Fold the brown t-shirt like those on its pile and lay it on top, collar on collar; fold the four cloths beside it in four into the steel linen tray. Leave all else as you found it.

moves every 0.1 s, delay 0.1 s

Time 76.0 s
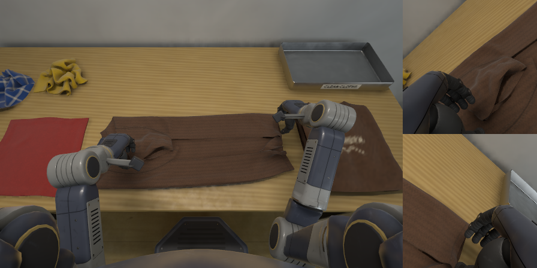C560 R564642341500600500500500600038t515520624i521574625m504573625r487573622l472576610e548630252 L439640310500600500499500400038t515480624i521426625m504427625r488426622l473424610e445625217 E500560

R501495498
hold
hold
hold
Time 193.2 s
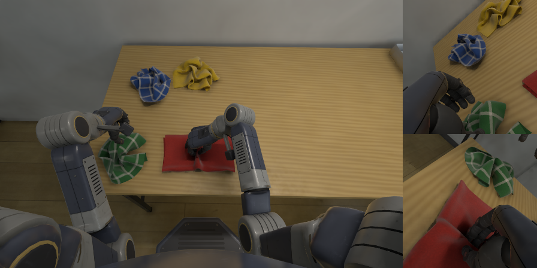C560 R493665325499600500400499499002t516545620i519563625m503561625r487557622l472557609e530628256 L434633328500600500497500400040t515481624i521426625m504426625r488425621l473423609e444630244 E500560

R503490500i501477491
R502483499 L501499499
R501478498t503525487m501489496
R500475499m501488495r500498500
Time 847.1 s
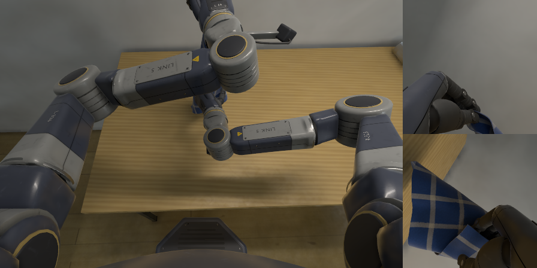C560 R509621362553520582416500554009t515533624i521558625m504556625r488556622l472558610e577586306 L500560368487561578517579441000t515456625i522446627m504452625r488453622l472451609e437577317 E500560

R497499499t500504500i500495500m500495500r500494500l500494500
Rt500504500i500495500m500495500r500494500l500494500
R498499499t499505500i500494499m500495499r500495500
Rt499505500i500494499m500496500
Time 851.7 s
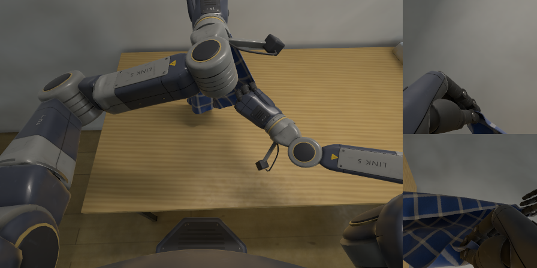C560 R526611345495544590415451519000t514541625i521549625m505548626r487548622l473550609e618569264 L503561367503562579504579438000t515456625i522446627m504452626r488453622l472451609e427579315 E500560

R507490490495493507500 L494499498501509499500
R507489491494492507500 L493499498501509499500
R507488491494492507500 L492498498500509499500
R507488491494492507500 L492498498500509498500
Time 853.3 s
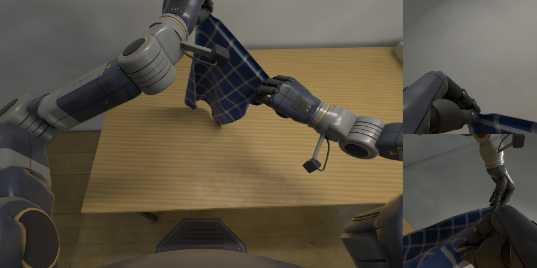C560 R532599334458555572426433508000t514541625i521549625m505548626r487550623l473549609e618536260 L497562364531561573487579440000t515456625i522446627m504452626r488453622l472451609e406584305 E500560

hold
hold
hold
hold
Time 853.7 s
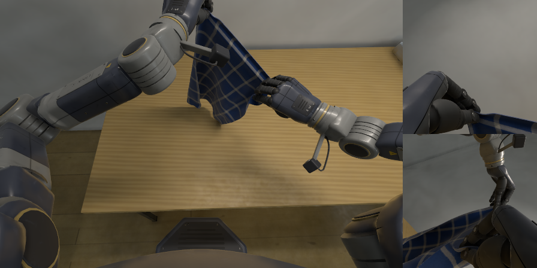C560 R532599334458555572426433508000t514541625i521549625m505548626r487550623l473549609e618536260 L497562364531561573487579440000t515456625i522446627m504452626r488453622l472451609e406584305 E500560

hold
hold
hold
hold
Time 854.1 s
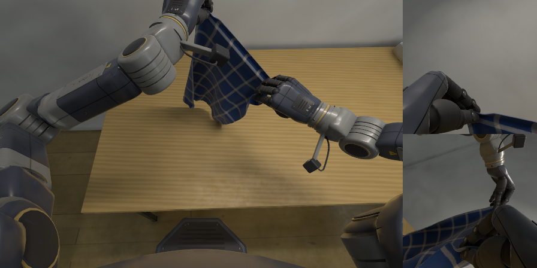C560 R532599334458555572426433508000t514541625i521549625m505548626r487550623l473549609e618536260 L497562364531561573487579440000t515456625i522446627m504452626r488453622l472451609e406584305 E500560

hold
hold
hold
hold
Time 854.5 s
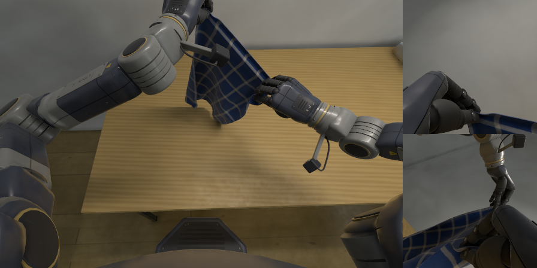C560 R532599334458555572426433508000t514541625i521549625m505548626r487550623l473549609e618536260 L497562364531561573487579440000t515456625i522446627m504452626r488453622l472451609e406584305 E500560

hold
hold
hold
hold
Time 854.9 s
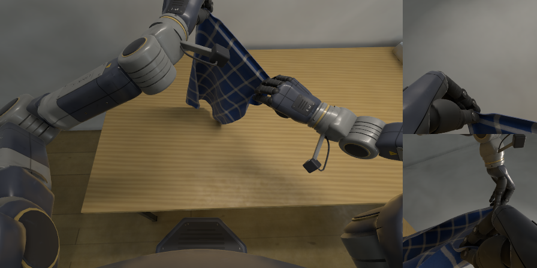C560 R532599334458555572426433508000t514541625i521549625m505548626r487550623l473549609e618536260 L497562364531561573487579440000t515456625i522446627m504452626r488453622l472451609e406584305 E500560

hold
hold
hold
hold
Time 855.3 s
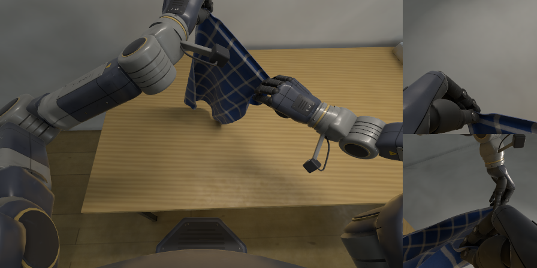C560 R532599334458555572426433508000t514541625i521549625m505548626r487550623l473549609e618536260 L497562364531561573487579440000t515456625i522446627m504452626r488453622l472451609e406584305 E500560

hold
hold
Re503508496
Re507519487
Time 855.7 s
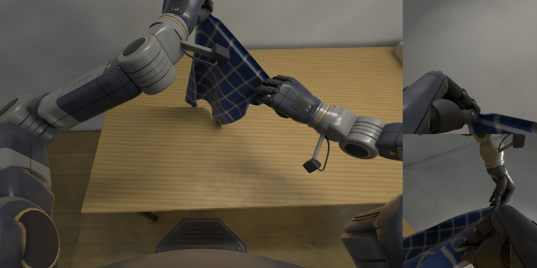C560 R532599334458555572426433508000t514541625i521549625m505548626r487550623l473549609e618537260 L497562364531561573487579440000t515456625i522446627m504452626r488453622l472451609e406584305 E500560

Re509528480
Re508530479
Re505529482
Re504523485
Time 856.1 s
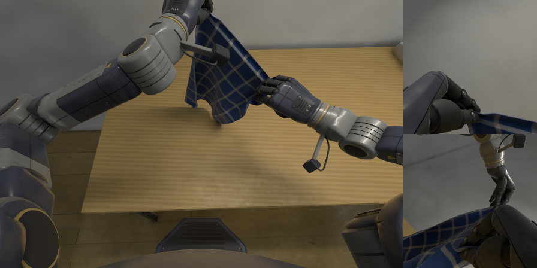C560 R532599334458555572426433508000t514541625i521549625m505548626r487550623l473549609e621548251 L497561364531561573487579440000t515456625i522446627m504452626r488453622l472451609e406584305 E500560

hold
hold
hold
hold
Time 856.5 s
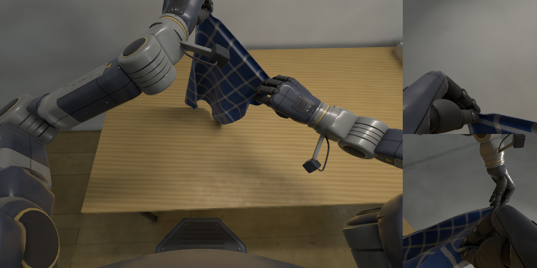C560 R532599334458555572426433508000t514541625i521549625m505548626r487550623l473549609e622551249 L497562364531561573487579440000t515456625i522446627m504452626r488453622l472451609e406584305 E500560

hold
hold
hold
hold
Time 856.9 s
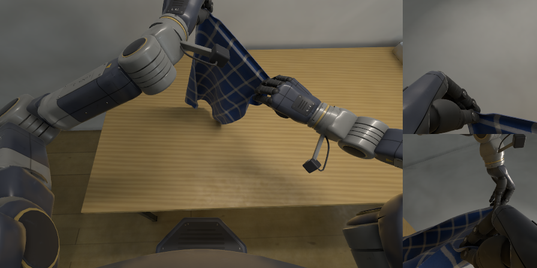C560 R532599334458555572426433508000t514541625i521549625m505548626r487550623l473549609e622551249 L497562364531561573487579440000t515456625i522446627m504452626r488453622l472451609e406584305 E500560

hold
hold
hold
hold
R499500500501501499500
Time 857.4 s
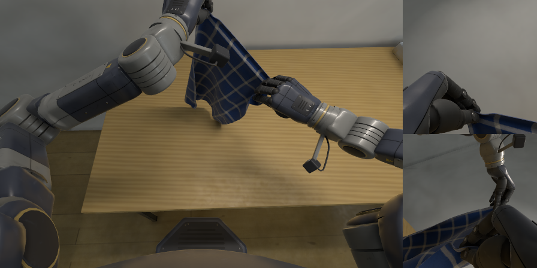C560 R532599334458555572426433508000t514541625i521549625m505548626r487550623l473549609e622551249 L497562364531561573487579440000t515456625i522446627m504452626r488453622l472451609e406584305 E500560

R498500500501502498500e500502501
R497499501501503497500e500501502
R496500501501503495500
R495500502501504493500l500499500
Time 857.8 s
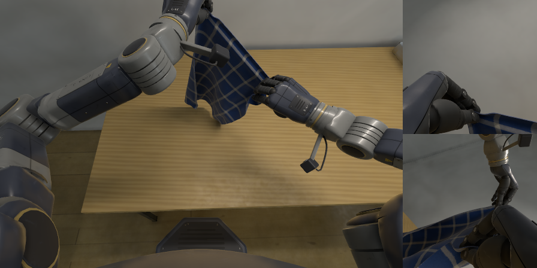C560 R531600335463557574423437510000t514541624i521549625m505548626r487550623l473549609e622552249 L497562365531561573487579440000t515456625i522446627m504452626r488453622l472451609e406585305 E500560

R495500502502505493500e501517496
R495500502502505493500e500525494 L499499499
R494500501501504493500l499499500
R494500501501504493500
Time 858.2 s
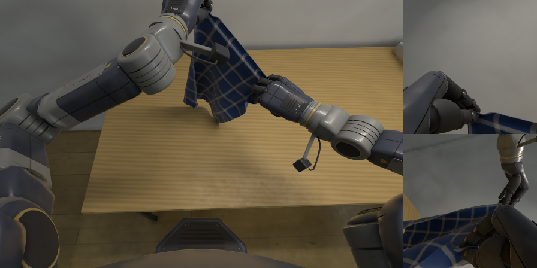C560 R530600337475559577417446515000t514542624i521549625m505549626r487549622l474548609e622562246 L497561365530561573488579440000t515456625i522446627m504452626r488453622l472451609e406584305 E500560

R494500500501504492500
R494500500501503492500
R494500501502504492500e477557493
R494501502502504492500e475552498
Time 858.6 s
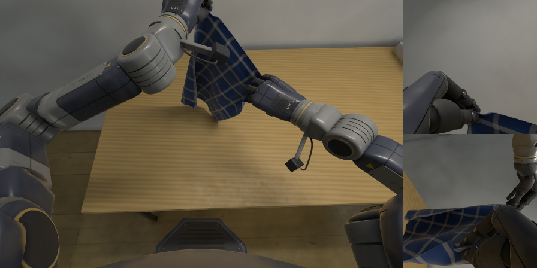C560 R528601337486560579412456518000t514542624i521549625m505549626r488548622l473548609e614588240 L497561365530561573488579440000t515456625i522446627m504452626r488453622l472451609e406584305 E500560

R495500502501504493500e476541503
R495501502500504492500e480531508
R495501501501505492500e481525510
R495501501501504493500e482523510
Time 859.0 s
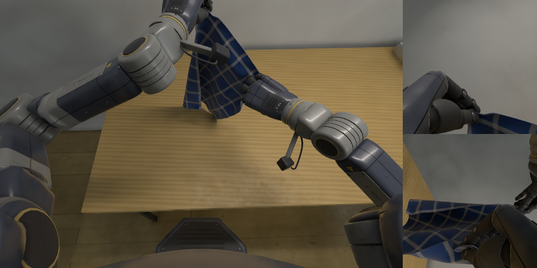C560 R527601339498560580409466524000t514542624i521550625m505549626r488547621l473548609e605603243 L497561365530561573488579440000t515456625i522446627m504452626r488453622l472451609e406584305 E500560

R496500501501504494500e482521509
R497500500501503495500e484517507
R498500500501502497500e487513504
R499499500500501498500
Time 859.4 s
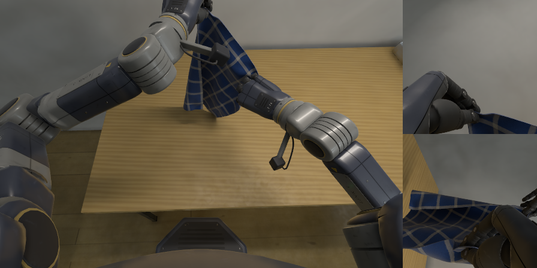C560 R526601340506559581408472527000t514543624i521550625m505549626r488547621l473548609e598610245 L497561365530561573488579440000t515456625i522446627m504452626r488453622l472451609e407584305 E500560

hold
hold
R500500498
hold
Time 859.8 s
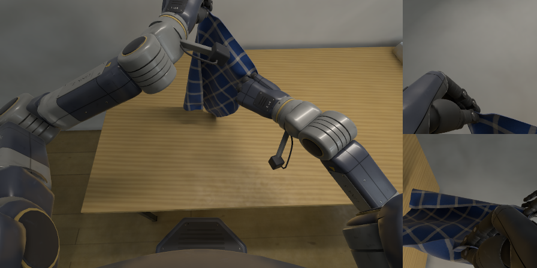C560 R526601340507559580408473528000t514543624i521550625m505549626r488547621l473548609e598610246 L497561365530561573488579440000t515456625i522446627m504452626r488453622l472451609e406584305 E500560

hold
hold
hold
hold
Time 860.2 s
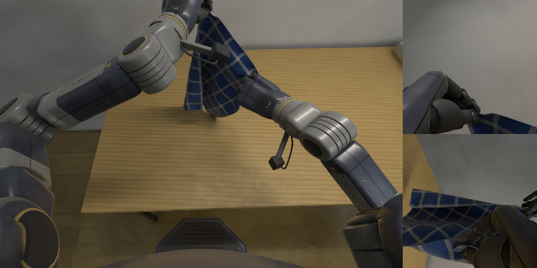C560 R526601340507559580408473528000t514543624i521550625m505549626r488547621l473548609e598610246 L497561365530561573488579440000t515456625i522446627m504452626r488453622l472451609e406584305 E500560

hold
hold
hold
hold
